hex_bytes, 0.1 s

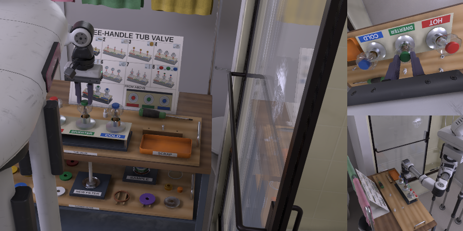R -241 695 1213, -1 100 0, -100 -1 7, 23. Base. Camera 1700, 3 52 85, 100 -7 0

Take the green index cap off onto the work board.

7FF7FF7E57FC80C800DAB800800800
